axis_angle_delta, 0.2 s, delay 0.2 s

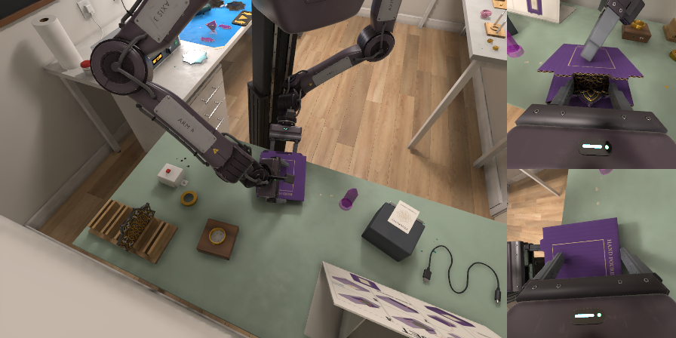R 283 -181 60, -4 62 -79, 74 -51 -44, 108. L 194 -130 47, 69 -51 -52, -59 -81 0, 66. Base. Camera 619 -464 757, -51 26 -82, 47 88 -1

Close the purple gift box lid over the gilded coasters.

right position: -1.1 0.7 0.2; rotation: -0.43 -0.76 -0.49 1.1; gripper: 10.8
left position: 0.0 0.1 -0.5; rotation: 0.73 0.68 -0.02 0.9; gripper: 6.6
base: 0.0 0.0 0.0
